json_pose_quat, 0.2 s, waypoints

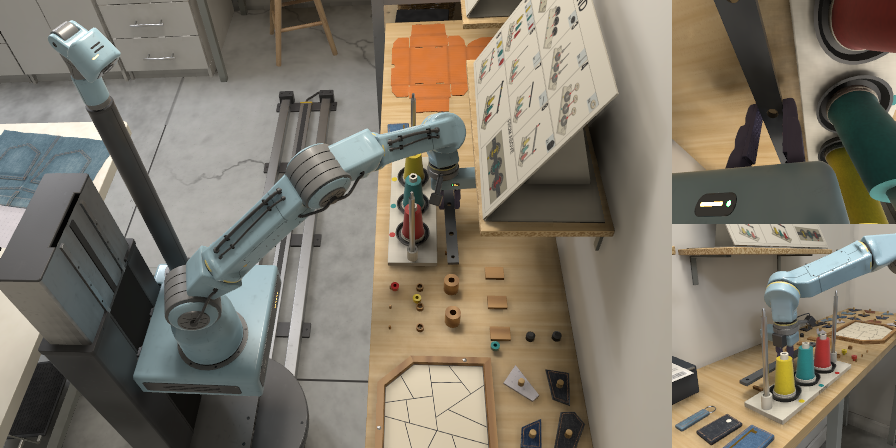R 595 278 51, 5 -17 -98, -100 -3 -4, 23. Base. Camera 538 -698 1169, -13 63 -77, 99 9 -10
{"arm": {"position": [0.595, 0.278, 0.051], "rotation": [0.045, 0.714, -0.694, 0.077], "gripper": 0.023}, "base": [0.000, 0.000, 0.000]}

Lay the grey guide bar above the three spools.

{"arm": {"position": [0.581, 0.272, 0.097], "rotation": [0.016, 0.718, -0.686, 0.118], "gripper": 0.000}}
